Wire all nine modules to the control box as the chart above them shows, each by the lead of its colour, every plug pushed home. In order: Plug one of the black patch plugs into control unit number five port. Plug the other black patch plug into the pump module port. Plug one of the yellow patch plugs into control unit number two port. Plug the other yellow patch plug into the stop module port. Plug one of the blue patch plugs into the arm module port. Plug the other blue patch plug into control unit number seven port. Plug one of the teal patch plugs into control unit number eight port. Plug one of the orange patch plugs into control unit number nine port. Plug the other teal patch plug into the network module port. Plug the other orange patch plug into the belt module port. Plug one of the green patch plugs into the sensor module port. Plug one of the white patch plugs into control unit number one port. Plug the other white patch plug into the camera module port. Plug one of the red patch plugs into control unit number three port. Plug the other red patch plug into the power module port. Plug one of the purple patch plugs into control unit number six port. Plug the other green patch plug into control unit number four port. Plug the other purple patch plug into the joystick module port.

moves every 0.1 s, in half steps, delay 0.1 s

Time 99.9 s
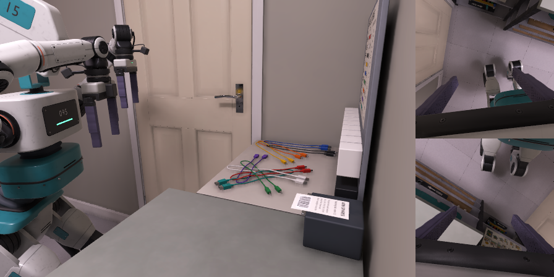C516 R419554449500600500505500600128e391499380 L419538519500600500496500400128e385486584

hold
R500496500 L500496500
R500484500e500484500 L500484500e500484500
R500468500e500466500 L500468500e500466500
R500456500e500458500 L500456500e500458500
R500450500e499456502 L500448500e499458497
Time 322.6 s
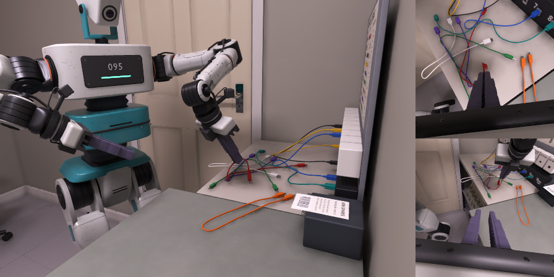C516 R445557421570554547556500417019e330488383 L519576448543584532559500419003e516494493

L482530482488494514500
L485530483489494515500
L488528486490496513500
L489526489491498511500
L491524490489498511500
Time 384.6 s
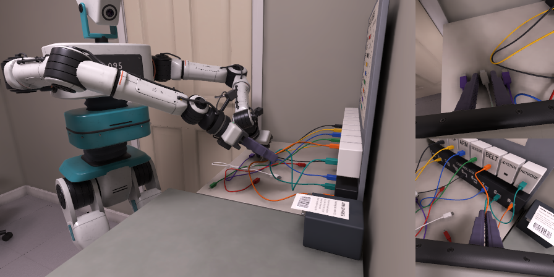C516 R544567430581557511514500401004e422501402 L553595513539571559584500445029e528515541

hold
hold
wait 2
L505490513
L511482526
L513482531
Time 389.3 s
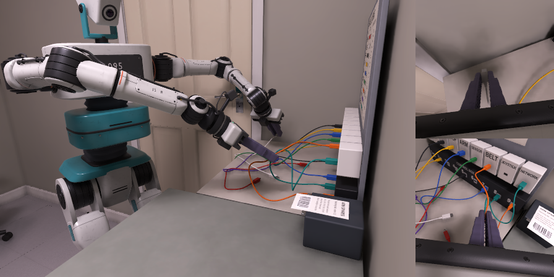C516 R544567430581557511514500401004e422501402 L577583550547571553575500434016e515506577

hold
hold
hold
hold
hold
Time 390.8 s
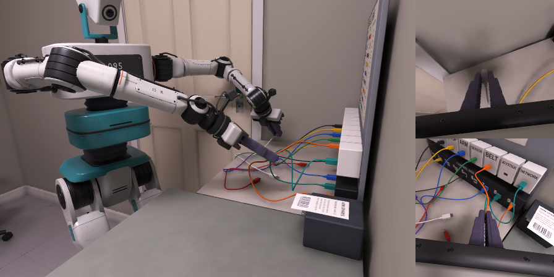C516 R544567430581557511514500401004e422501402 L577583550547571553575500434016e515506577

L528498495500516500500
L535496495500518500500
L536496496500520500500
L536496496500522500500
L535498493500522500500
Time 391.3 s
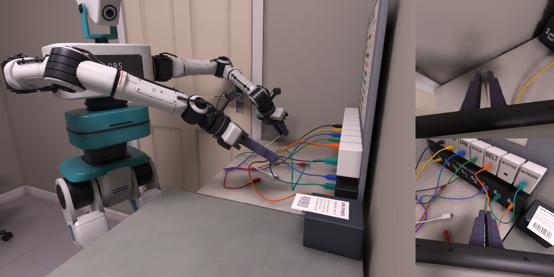C516 R544567430581557511514500401004e422501402 L585582549554571545564500423016e514506579

L535498493500520500500
L535498493500520500500
L536498491498522499500
L536498491499522497500
L532498492501520498500
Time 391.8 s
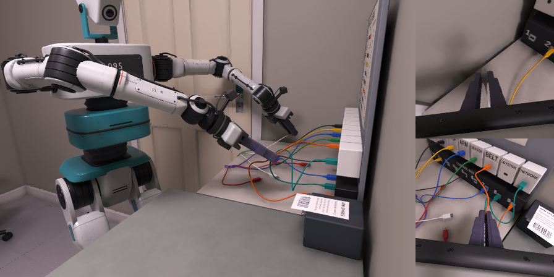C516 R544567430581557511514500401004e422501402 L596581547563571532545500411016e512506581

L528500490500520500500
L528500490500520500500
L525502491500520500500
L525502491500522500500
L524502490498522499500
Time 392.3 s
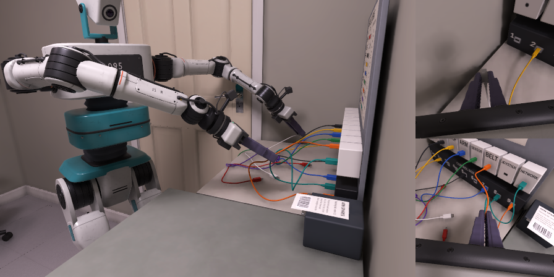C516 R544567430581557511514500401004e422501402 L603582544568571521529501404016e512506582

L524502490498520499500
L524502488500520500500
L526502489500520500500
L524502488500522500500
L524502488500522500500
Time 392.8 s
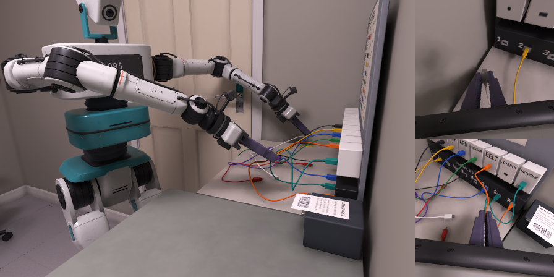C516 R544567430581557511514500401004e422501402 L610582541570571507509500400016e511505583

L524504488500520500500
L524504488500520500500
L522504490500520500500
L519504491500520500500
L519504491500520500500
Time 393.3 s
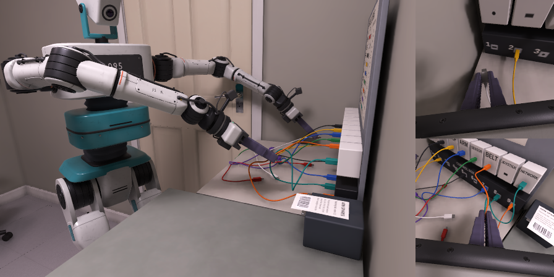C516 R544567430581557511514500401004e422501402 L616583538570571493489500401016e512506582

L524504488500522500500
L529506488500522500500
L529508488500520500500
L527508487500520500500e516502476
L526506489501520498500e520502474
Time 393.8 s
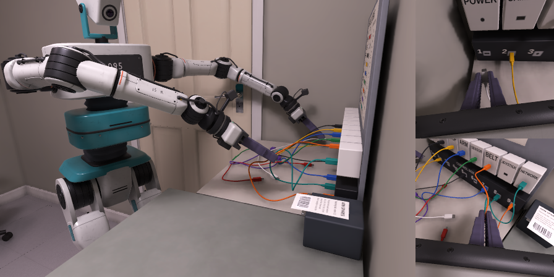C516 R544567430581557511514500401004e422501402 L623585535567571479470500405016e515507578

L526504489499520497500
L524504490500518500500
L524504488500516500500
L526502485501510498500
L528502486
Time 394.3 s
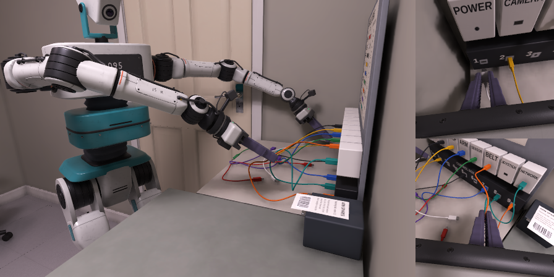C516 R544567430581557511514500401004e422501402 L630586532563571468455500411016e519510570

L519500491
L506500496
hold
hold
hold
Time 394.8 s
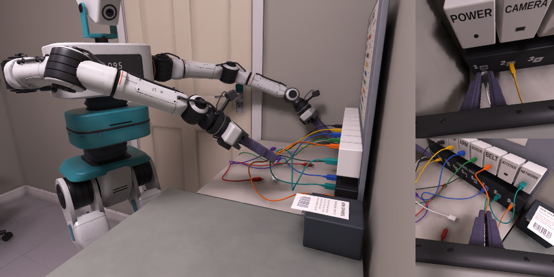C516 R544567430581557511514500401004e422500402 L633586530563570468454501411016e522512565

hold
hold
hold
hold
hold
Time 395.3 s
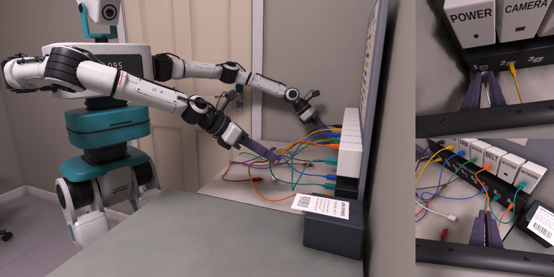C516 R544567430581557511514500401004e422500402 L633586530563570468454500411016e521512565

hold
hold
hold
hold
hold
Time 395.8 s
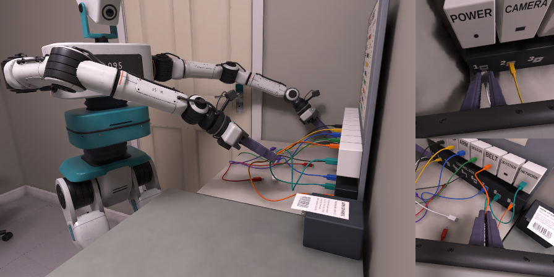C516 R544567430581557511514500401004e422500402 L633586530563570468454500411016e522512565

hold
hold
hold
hold
hold
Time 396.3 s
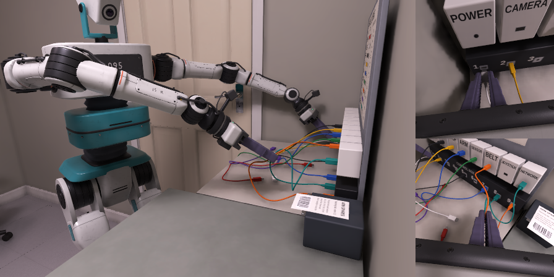C516 R544567430581557511514500401004e422500402 L633586530563570468454500411016e522512565

hold
hold
hold
hold
hold
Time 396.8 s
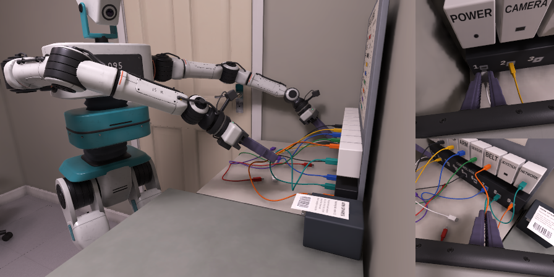C516 R544567430581557511514500401004e422500402 L633586530563570468454500411016e522512565

hold
hold
hold
hold
hold
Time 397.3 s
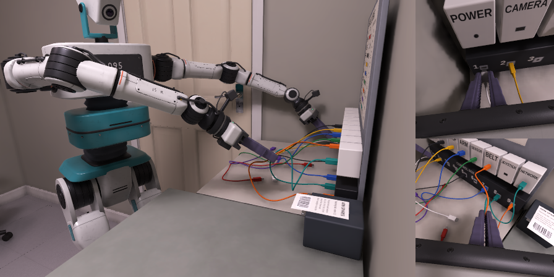C516 R544567430581557511514500401004e422500402 L633586530563570468454500411016e522512565

hold
L503500497
L507500494
L509500495
L510500498
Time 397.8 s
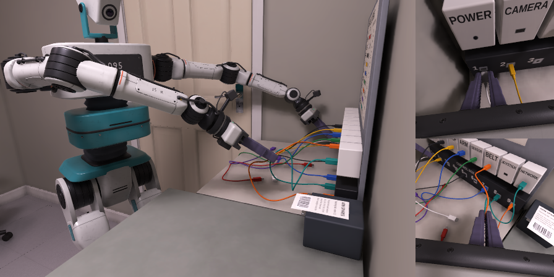C516 R544567430581557511514500401004e422500402 L634586529563570468454500411016e522512564

L510500496
L511500494
L514500493
L516502492
L517502490
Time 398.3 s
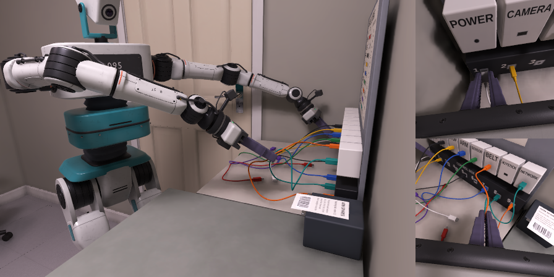C516 R544567431581557511514500401004e422500402 L635586529562571468454500411016e523514560

L517502490
hold
hold
L506500496
L501500498497500497510
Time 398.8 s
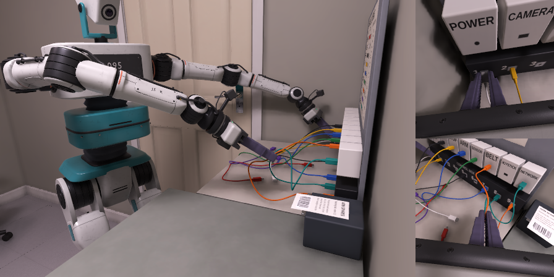C516 R544567431581557511514500401004e422501402 L636586528562571468454500411016e524515558

L500500500
L501500498
hold
L501500498500500500500
hold
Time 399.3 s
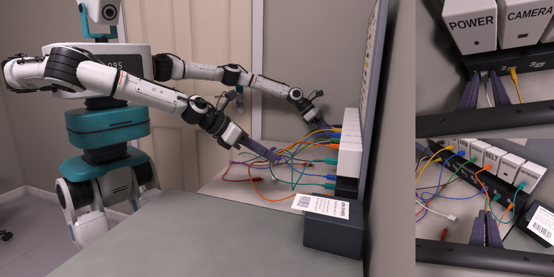C516 R544567430581557511514500401004e422500402 L636586528563570467454500411026e523514560

hold
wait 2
L486480507
L470460514502498501500
L461452516500494500500
L455456509499488502500
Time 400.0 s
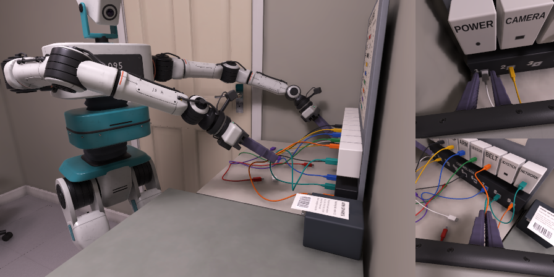C516 R544567430581557511514500401004e422500402 L633582530563571468455501411026e521510567

L452462506499482502500
L452462501499480502500
L452462501500478500500
L439462490500480500500
L424462475500484500503
